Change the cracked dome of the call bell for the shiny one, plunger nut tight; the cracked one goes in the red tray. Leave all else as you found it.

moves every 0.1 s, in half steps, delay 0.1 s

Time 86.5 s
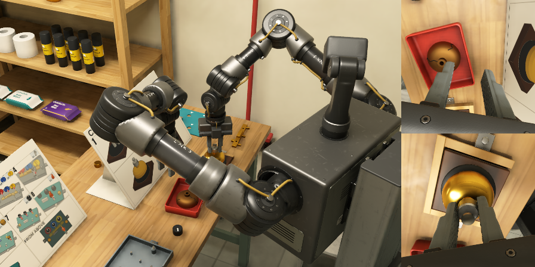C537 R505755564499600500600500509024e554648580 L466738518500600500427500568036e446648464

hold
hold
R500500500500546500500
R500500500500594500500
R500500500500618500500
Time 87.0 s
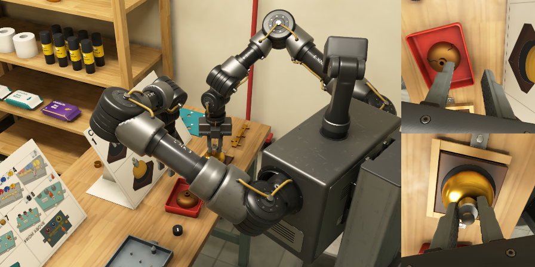C537 R505755564500600501598500480024e554650582 L466738518500600500427500568036e446648464

R500500500500620500500
R500500500500620500500
R500500500498622501500
R500500500498622501500
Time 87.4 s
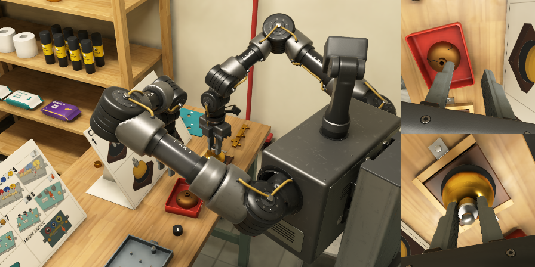C537 R505755564500600500551500414024e555656586 L466738518500600500427500568036e446648464

R500500500500622500500
R502500499500620500500e500518510
R502500499500620500500
R500500500500622500500
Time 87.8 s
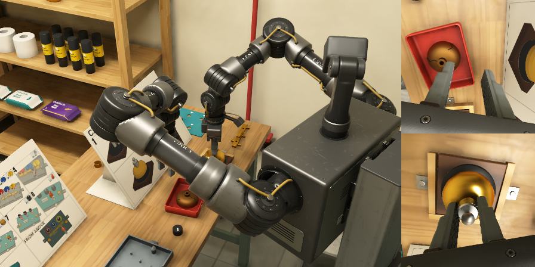C537 R505755564500600500470500404024e555660588 L466738518500600500427500568036e445647464

R500500500500622500500
R500500500501622502500
R500500500501620502500e501502502
R499500498500620500500e502494499
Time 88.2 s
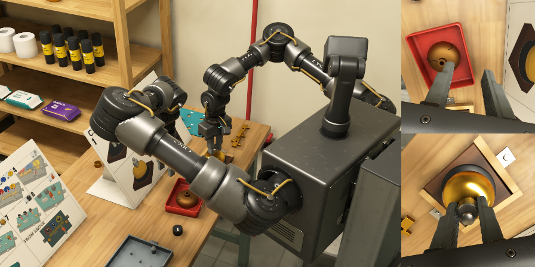C537 R505755564500600500410500457024e555664590 L466738518500600500427500568036e445647464

R499500498500622500500e500492497
R500500500501622502500e500500500
R500500500501622502500e503504503
R500500500501622502500e500500500
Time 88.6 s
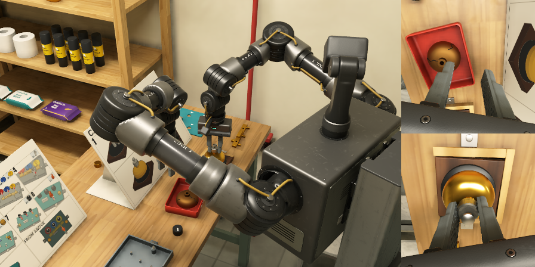C537 R505755564500600500404500529024e555663590 L466738518500600500427500568036e446647464

R500500500501622502500e501500502
R500500500501620502500e501500502
R500500500501620502500e502494499
R500500500501622502500
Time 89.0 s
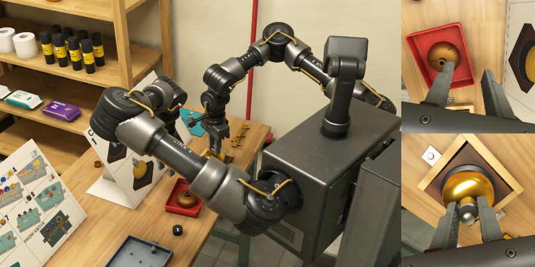C537 R505755564500600500457500590024e555664590 L466738518500600500427500568036e446647464

R500500500501618502500
R500500500501598502500e501508504
R500500500501572502510e499488496
R500500500501540502507
